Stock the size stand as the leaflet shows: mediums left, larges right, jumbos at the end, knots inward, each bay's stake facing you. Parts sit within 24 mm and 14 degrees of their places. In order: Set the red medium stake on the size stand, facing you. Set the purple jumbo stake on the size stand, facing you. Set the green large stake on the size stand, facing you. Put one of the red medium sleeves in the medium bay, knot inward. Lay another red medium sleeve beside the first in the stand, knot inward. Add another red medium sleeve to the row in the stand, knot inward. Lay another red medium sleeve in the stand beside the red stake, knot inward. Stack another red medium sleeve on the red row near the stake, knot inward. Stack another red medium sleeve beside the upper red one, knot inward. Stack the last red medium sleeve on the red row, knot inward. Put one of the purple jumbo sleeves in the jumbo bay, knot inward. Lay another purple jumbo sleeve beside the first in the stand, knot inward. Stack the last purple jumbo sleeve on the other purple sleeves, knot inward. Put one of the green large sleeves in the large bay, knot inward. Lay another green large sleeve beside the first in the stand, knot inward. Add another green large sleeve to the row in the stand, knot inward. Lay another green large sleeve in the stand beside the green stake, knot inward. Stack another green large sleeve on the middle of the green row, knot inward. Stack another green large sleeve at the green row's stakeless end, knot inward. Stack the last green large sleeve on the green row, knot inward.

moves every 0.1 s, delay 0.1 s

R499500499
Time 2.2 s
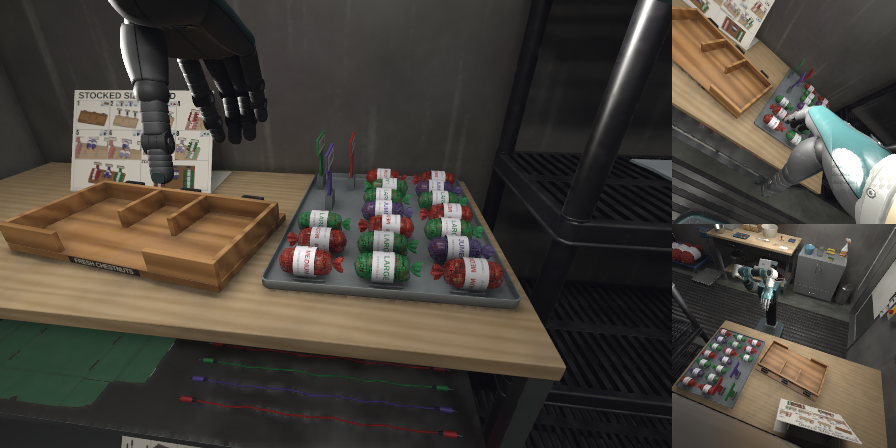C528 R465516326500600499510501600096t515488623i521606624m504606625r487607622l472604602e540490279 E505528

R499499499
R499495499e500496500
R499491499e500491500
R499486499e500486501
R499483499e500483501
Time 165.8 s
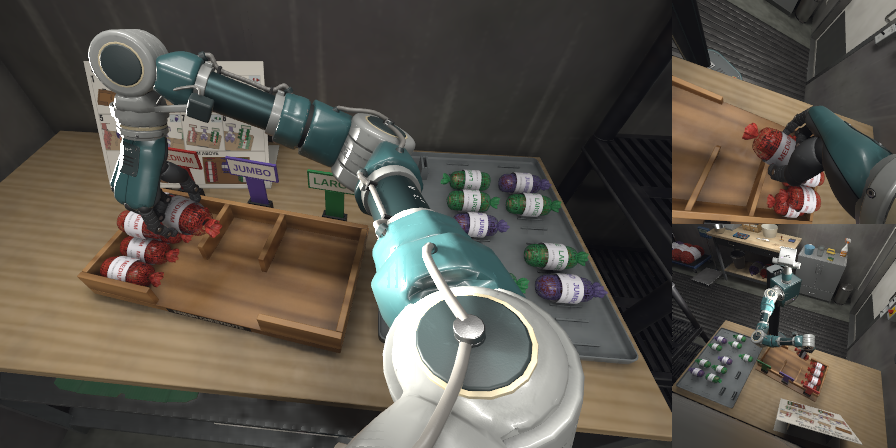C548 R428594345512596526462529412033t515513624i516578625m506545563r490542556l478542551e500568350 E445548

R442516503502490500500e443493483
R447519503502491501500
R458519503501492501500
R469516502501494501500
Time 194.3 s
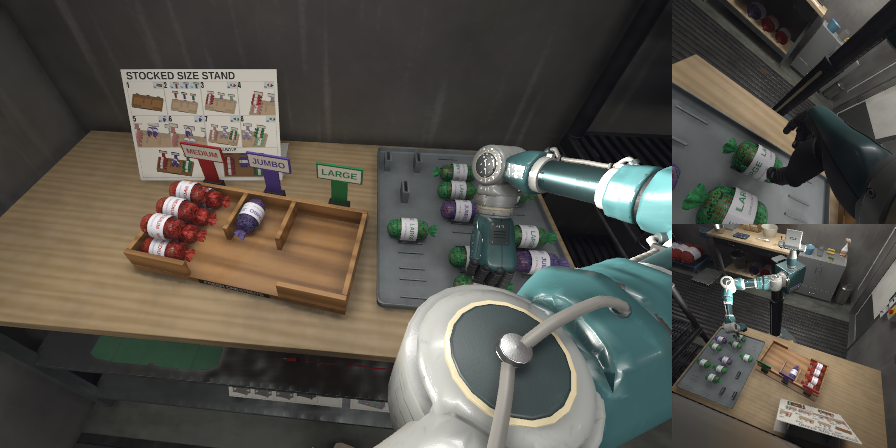C548 R568636343500600500491500400040t515509625i515585625m506543574r490540566l479539559e597554302 E445548

B477452500
B478455499
B480457499
B482461500
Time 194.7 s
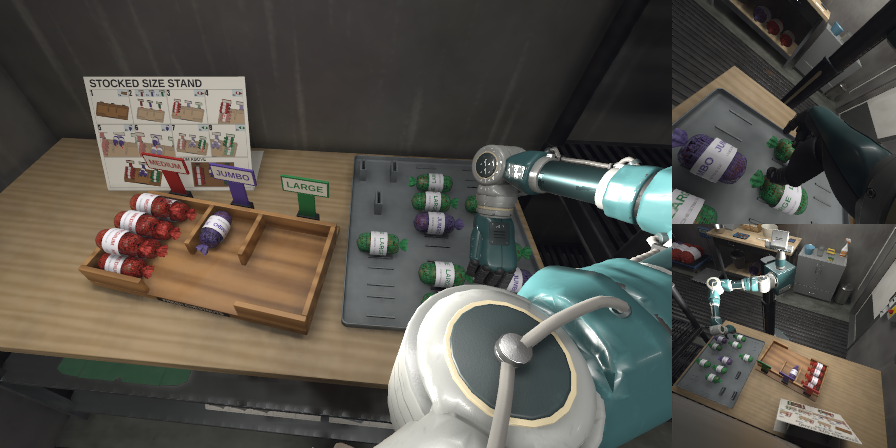C548 R568636342500600500491500400040t515509625i515585625m506543574r490540566l479539559e597554301 E445548

B484464500
B486469500
B488474500
B490479500
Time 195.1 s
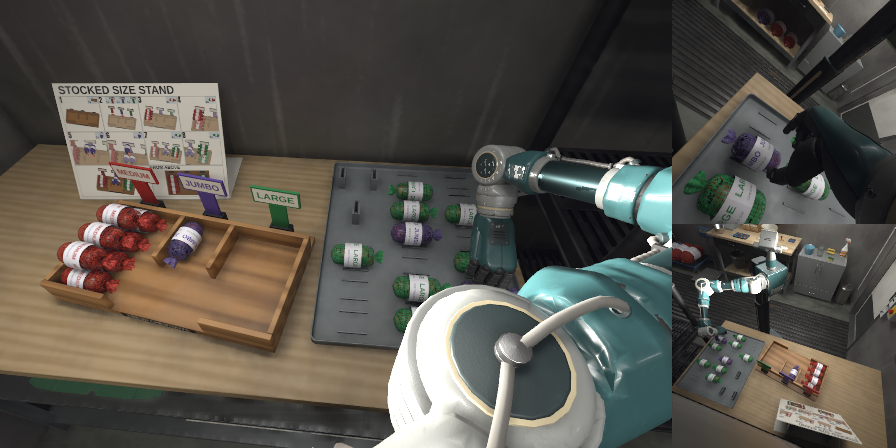C548 R568636342500600500491500400040t515509625i515585625m506543574r490540566l479539559e596554301 E445548

B492485500
B495490500
hold
hold
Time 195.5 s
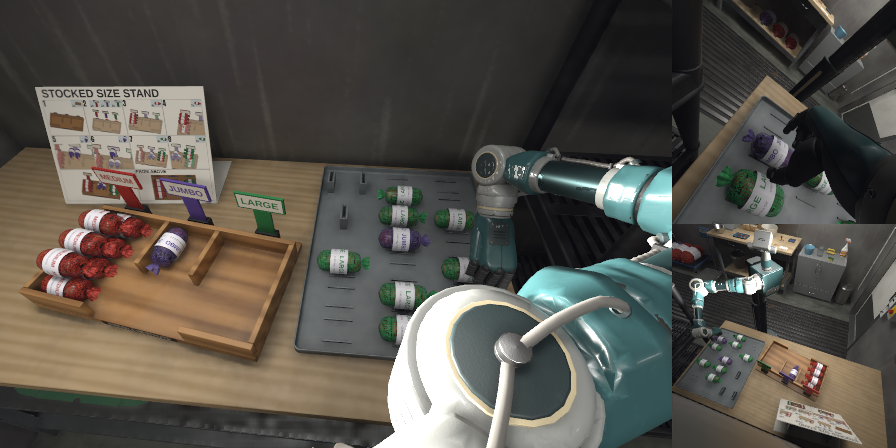C548 R568636342500600500491500400040t515509625i515585625m506543574r490540566l479539559e594554300 E445548

hold
hold
hold
R499500499
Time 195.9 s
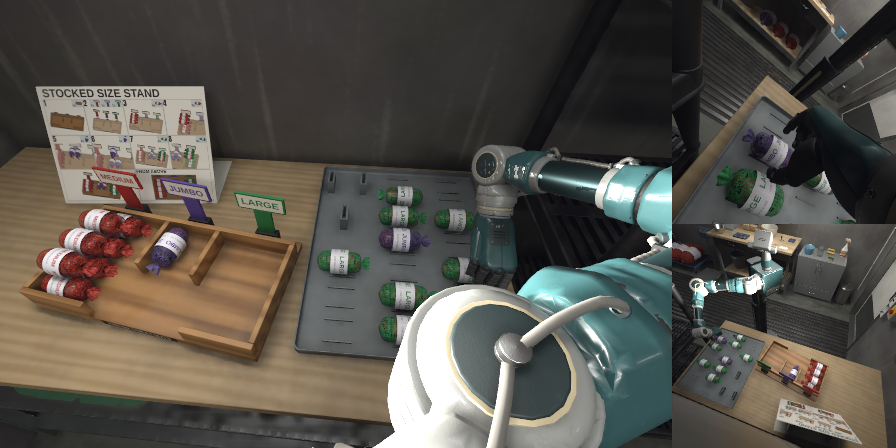C548 R568636342500600500491500400040t515509625i515585625m506543574r490540566l479539559e595554301 E445548

R495500495
R492503490500499500500
R491510489
R493518491500499499500
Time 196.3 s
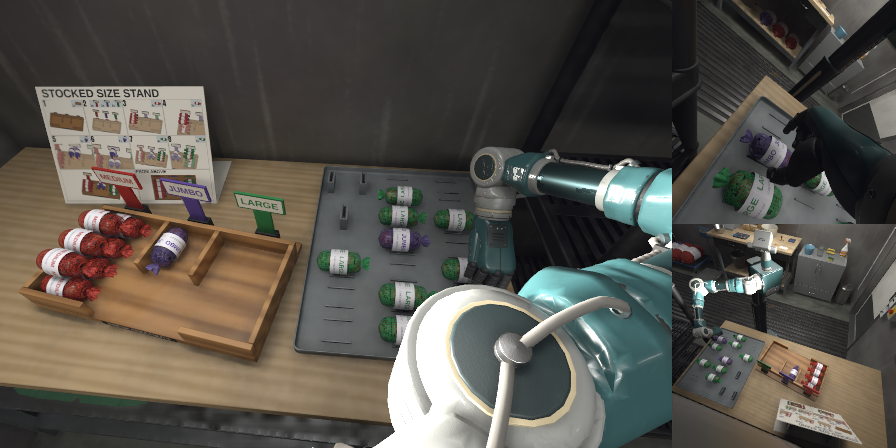C548 R566637340500600500491500400040t515509625i515585625m506543574r490540566l479539559e595554300 E445548

R496523496
R498523498
R499518499
R499512499t500502500i500498500
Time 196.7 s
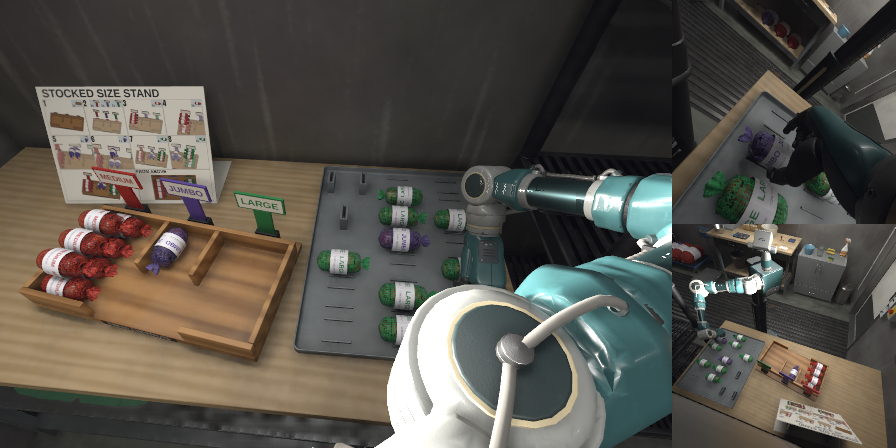C548 R565646339500600500492500400040t515509625i515585625m506543574r490540566l479539559e594555303 E445548

R499507499t500504500i500495500
R499504499
Rt500504500i500495500
Rt500498500i500495500
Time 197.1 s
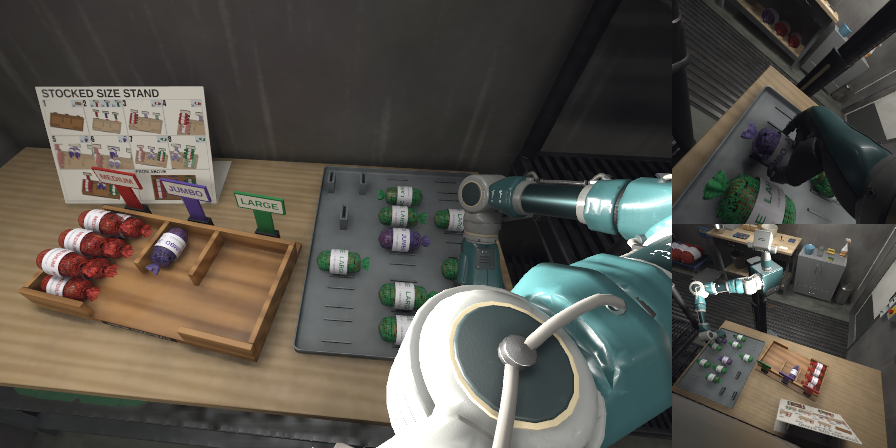C548 R565649339500600500492500400035t515512625i515580626m506543574r490540566l479539559e593556304 E445548

Rt500501500i500497500
Rt500509499i501492499m500500499r500500499l500500499
Rt500517498i501487498m500500497r500500497l500500497
Rt501518497i502484497l501500497
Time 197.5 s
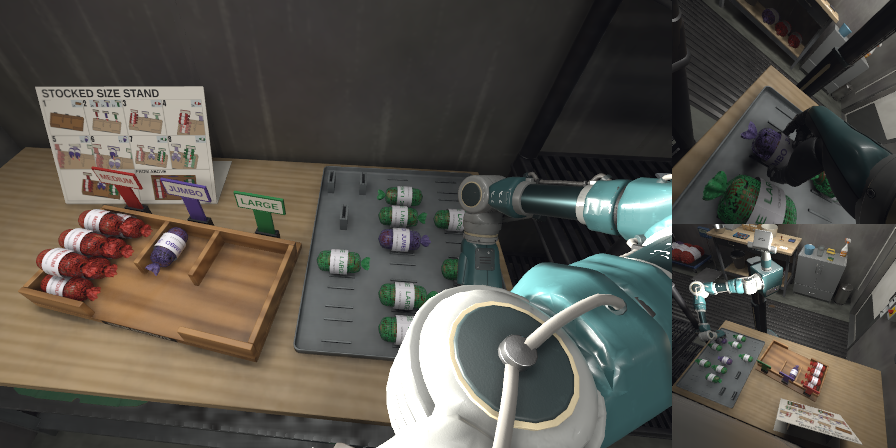C548 R565649339500600500492500400034t515512624i515578625m506543573r490540565l479539559e593556304 E445548

Rt501520497i502482497m500500497r500500497
Rm500500497r500500497l501501498
Rm500500497l500501498
Rm500500497r500500497l500500498
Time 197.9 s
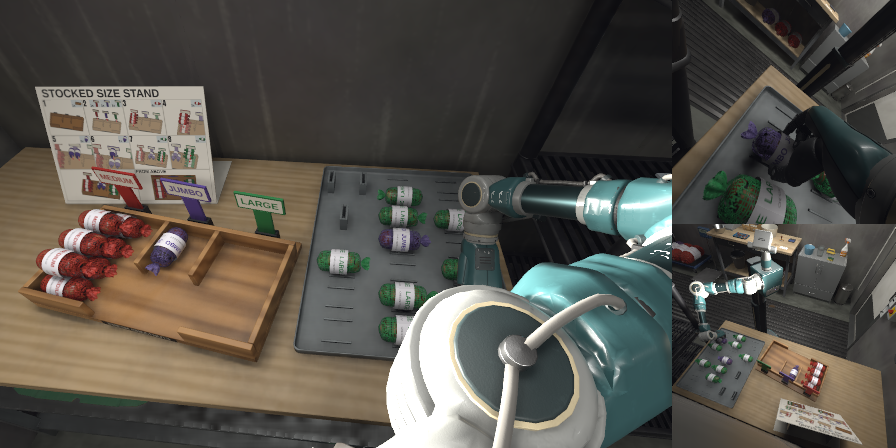C548 R565649339500600500492500400032t515513624i515578625m506543569r490540561l479540555e593556304 E445548

R499499499m500500497l500500498
R498499498m500500497r500501497l500501498
hold
R499499499m500501498l500501498
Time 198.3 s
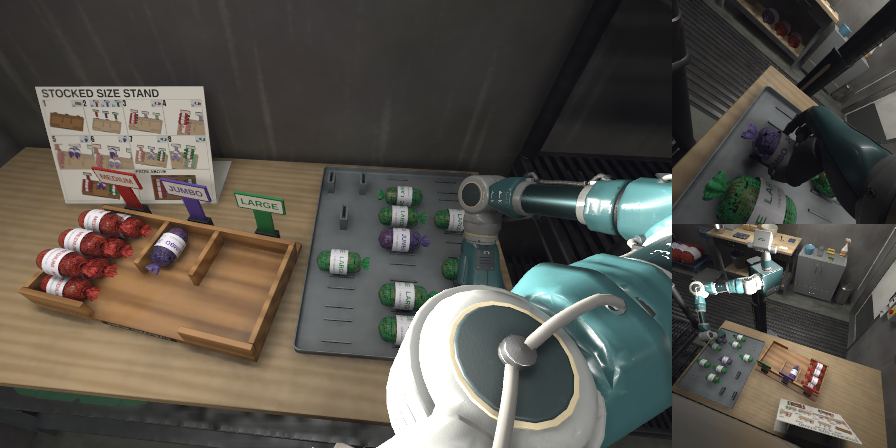C548 R565649338500600500492500400032t515513624i515578625m506543565r490541558l479541553e593556304 E445548

Rm500501498r499501498
hold
R499496499
R499491499e501501498
R498483499e503501493
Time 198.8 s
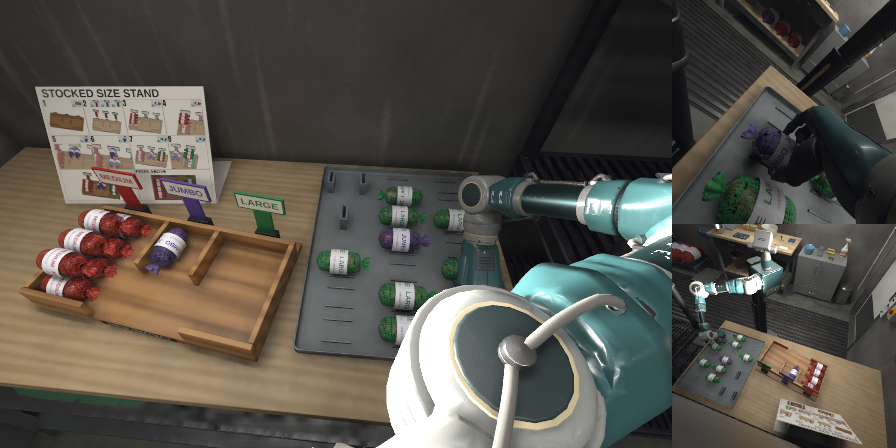C548 R565648338500600500492500400033t515513624i515578625m506544563r490542556l478541551e594555303 E445548

R496474500e503496494
R490467501e502493496
R481464503500501500500e500496500
R469465506500504500500t502519498i501482497m500501499r500501500l500501500
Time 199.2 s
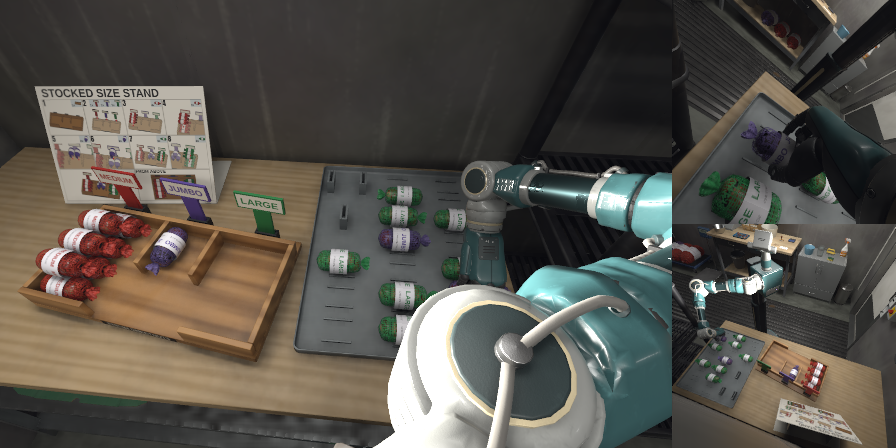C548 R563638339500600500492500400033t515513624i515578625m506544563r490542556l478541551e595554300 E445548

R457472508500506500500
R447480510500507500500
R440487511500509500500
R436493511500511500500e480506535
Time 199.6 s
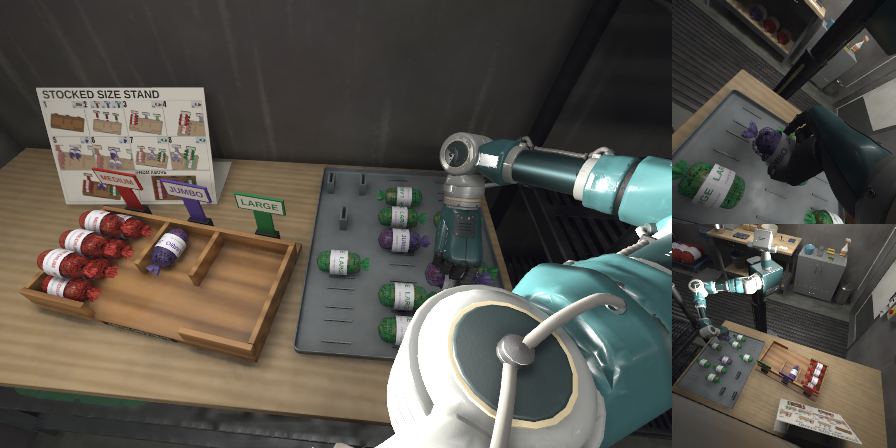C548 R545628342500600500484500401033t516514625i515578625m506545562r490543556l478542551e591554309 E445548

R435497511500513501500e477508535
R435499512500514501500
R436499512501516501500
R436500511501517500500
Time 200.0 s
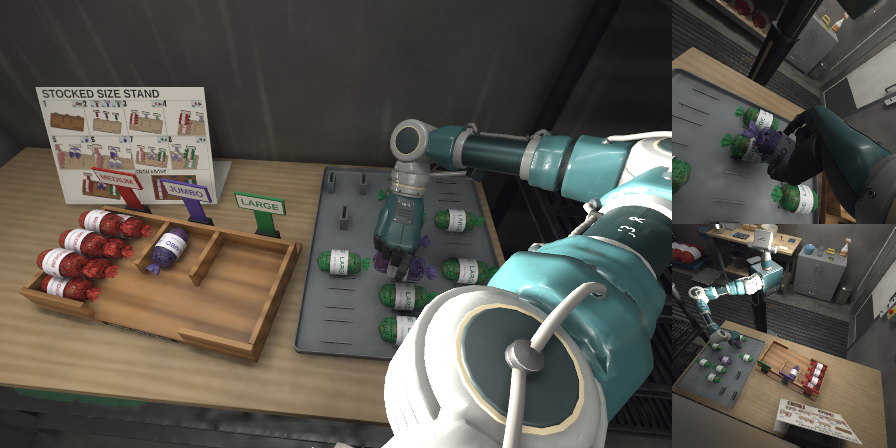C548 R519627347500600499466500406033t516514625i515578625m506545562r490543556l478542551e581556323 E445548

R436500511501519500500
R436500511501520501500
R436500512501521501500
R436500512501522501500
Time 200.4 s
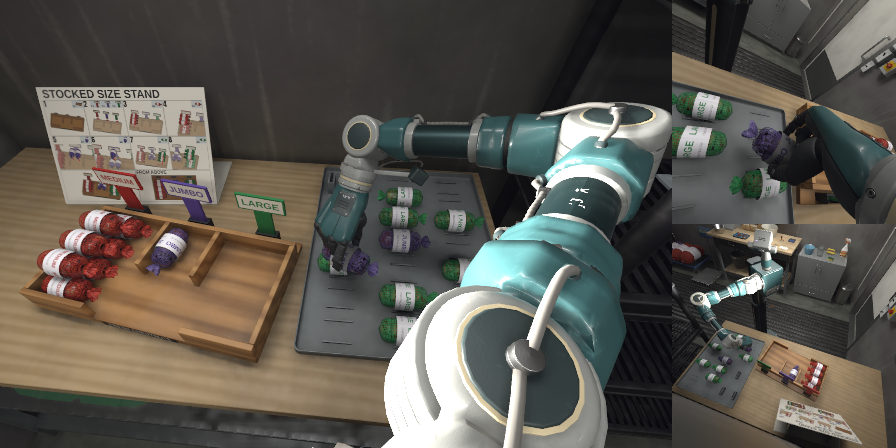C548 R494627352501600499443500418033t516514625i514578625m506545562r490543556l478542551e568554335 E445548

R436500512501523501500
R436499511501525501500
R436499511502526501500
R436499512502527501500
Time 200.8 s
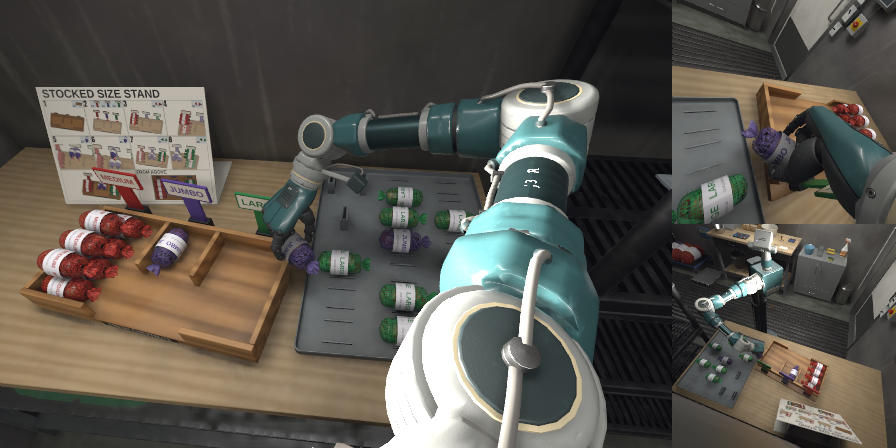C548 R468627357501600499419500441033t516514625i514578625m506545562r490543556l478542551e554553344 E445548

R437499512502528501500t500518497
R437498512502529501500
R436497512502530501500
R438497512502529501500
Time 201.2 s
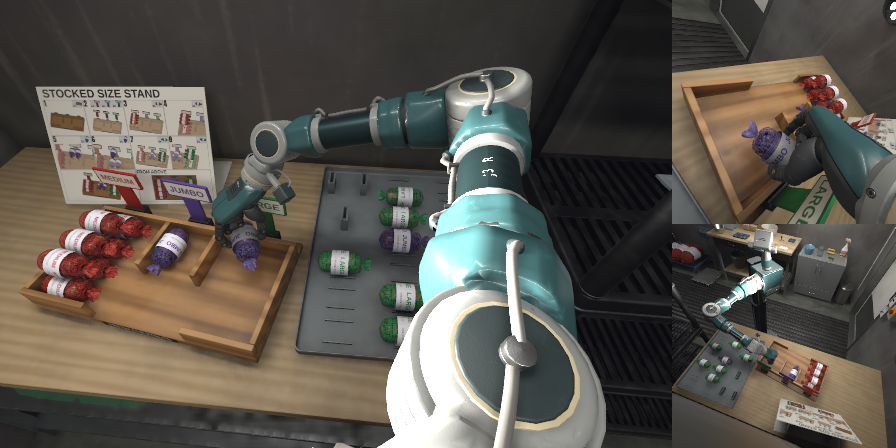C548 R442626362501600499403500476033t516514625i514578625m506545562r490543556l478542551e537552351 E445548

R442499511501528501500
R450500510502525501500
R461501508502520501500e458483501
R474502505502514501500e468488500
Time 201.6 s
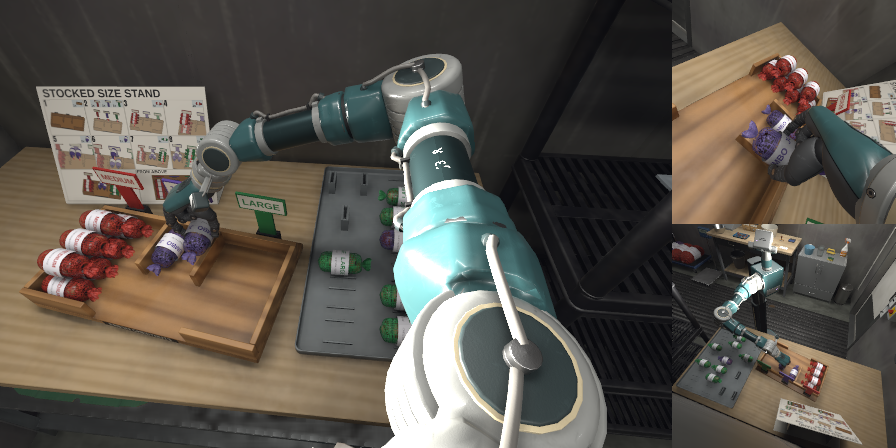C548 R420627366500600499401500512033t515514625i514578625m506545562r490543556l478542551e519549353 E445548

R486502504502508500500
R496504501501504500500
hold
hold
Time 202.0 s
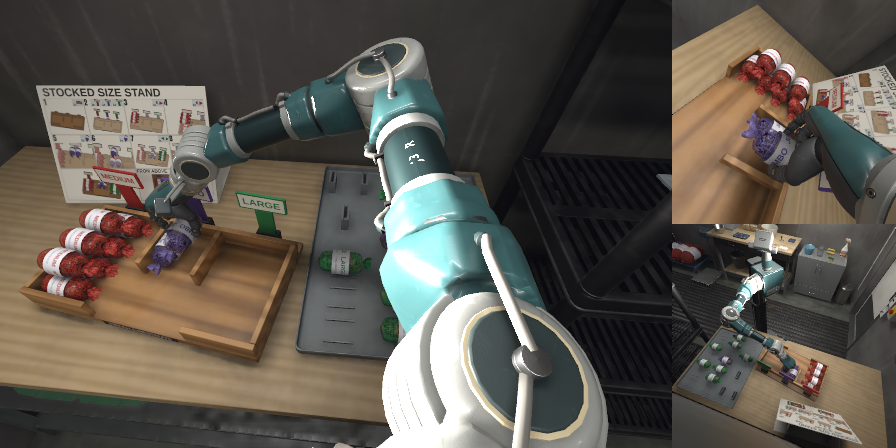C548 R415628368500600500403500522033t515514625i514578625m506545562r490543556l478542551e514547353 E445548

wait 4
R501498498
hold
hold
R501499498
hold
R501500497
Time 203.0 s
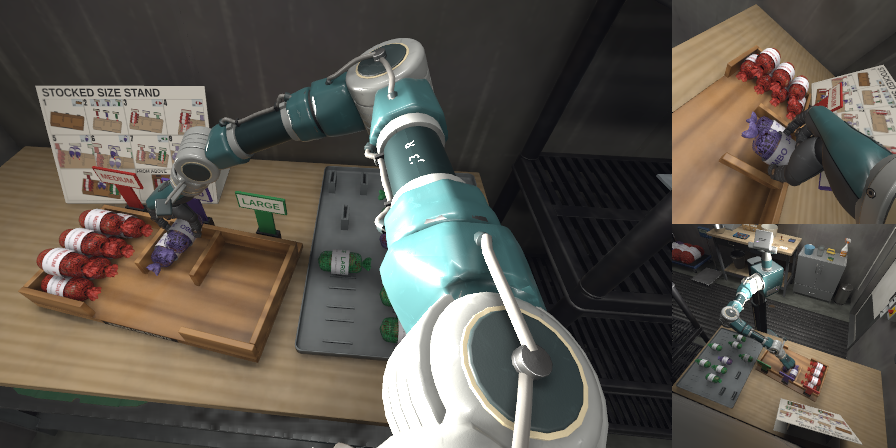C548 R415628368500600500403500522033t515514625i514578625m506545562r490543556l478542551e514547353 E445548

R500505496
R500511494499500500500
R500518494
R501521495
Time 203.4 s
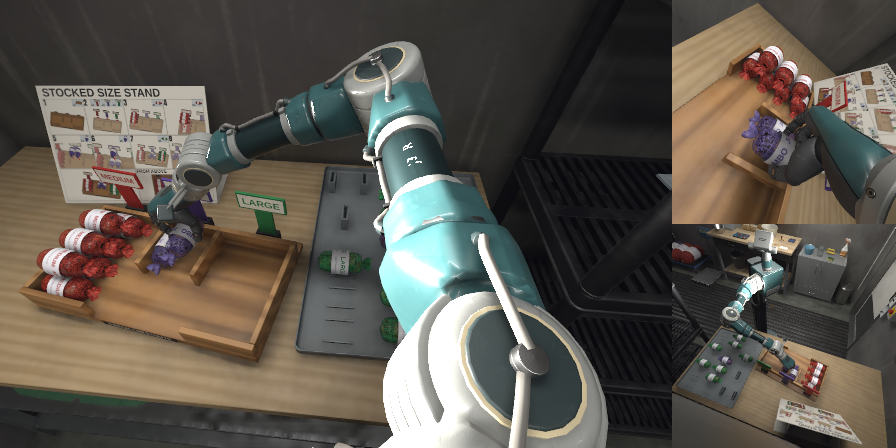C548 R415632366500600499403500522033t515514625i514578625m506545562r490543556l478542551e513549353 E445548

R501518497
R500513498t500514498i502486498
R500507498t500505500i501495500
R500503498t500499500i500501500
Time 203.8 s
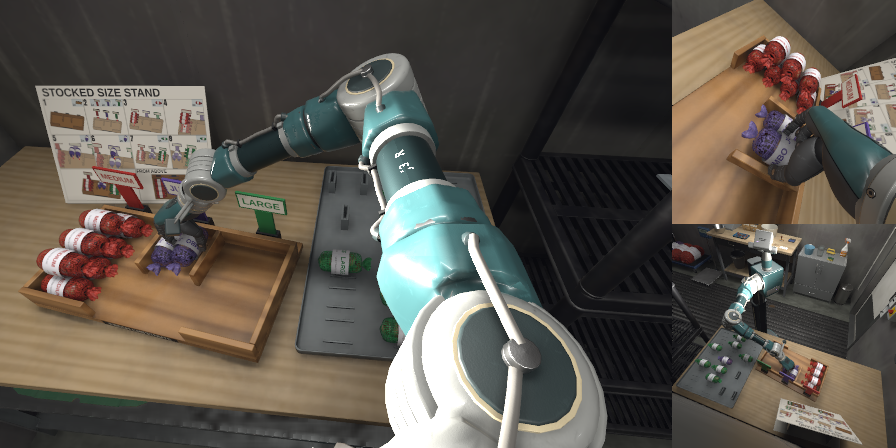C548 R415639366500600499403500522034t515513625i515578626m506545562r490543556l478542551e511552353 E445548

Rt500499500
Rt500499500i499502500
R501499498t500497500i500504500m500499502r500499502l500499501
R501500498t500498500m500498507l501498503
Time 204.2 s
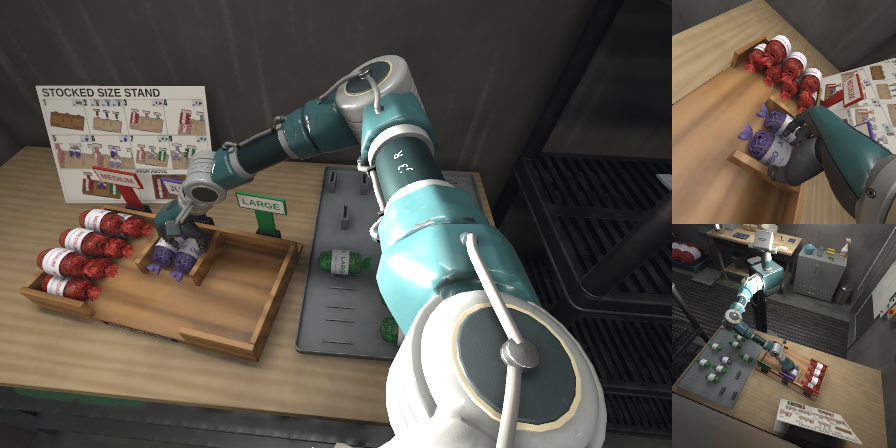C548 R415639366500600499403500522037t515511625i514581626m506545563r490542557l478542551e511552353 E445548

Rm500498507r500498506l501498506
Rm500500506
Ri500502500r500499504
Rr500500502
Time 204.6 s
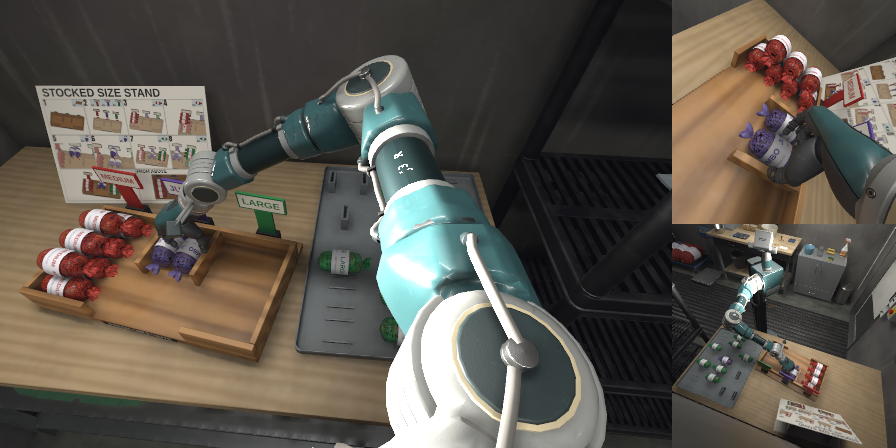C548 R415639366500600499403500523038t515510625i515583626m506544571r490540563l479540557e511552353 E445548

R500499498
R500494498
R501488498
R506481497500498500500m500500501l500500501e508490500
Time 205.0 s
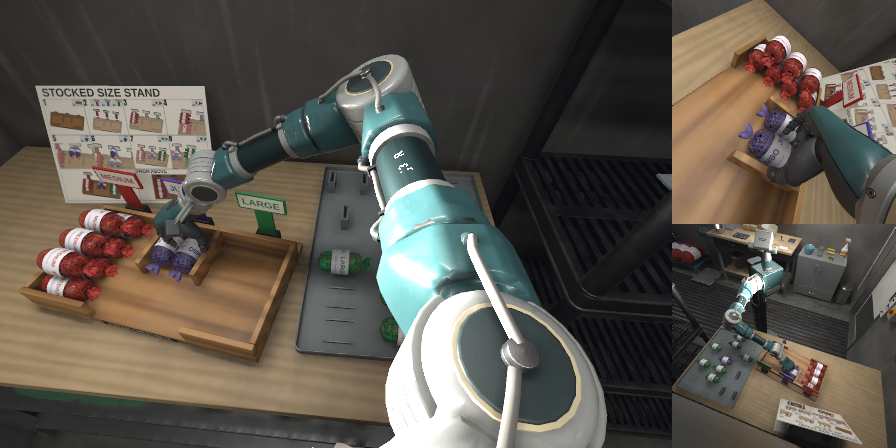C548 R415637366500600499403500523039t515510625i515584626m506544571r490540564l479540557e512551353 E445548

R513479494500495499500t500499500m500500502r500500501
R524479491500490498500i500501500m500500502r500500502l500500501
R535482487500486497500m500500502l500500501
R547489485499481496500
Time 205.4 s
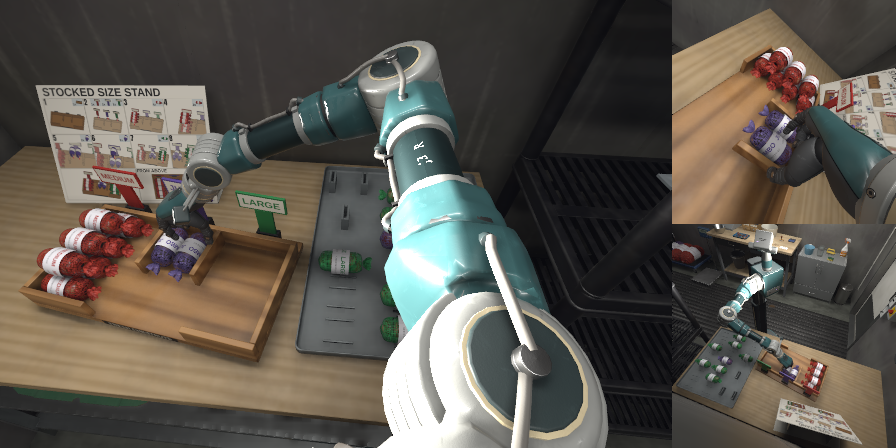C548 R424629363502600500401502510040t515509625i515585626m506544573r490540565l478540558e522548353 E445548

R556496483499477495500r500500501
R562502484500474495500l501499501
R564504486500473495500
R565504489500473495500
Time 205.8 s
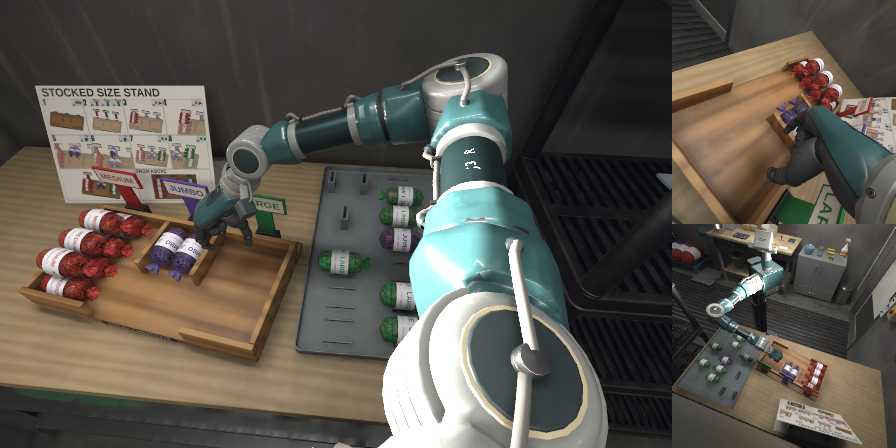C548 R447628358508600502403508477040t515509625i515585626m506544574r490540566l479539560e542551349 E445548

R566504492501473495500
R567504496502473495500
R567504499502472494500
R567504503502472495500
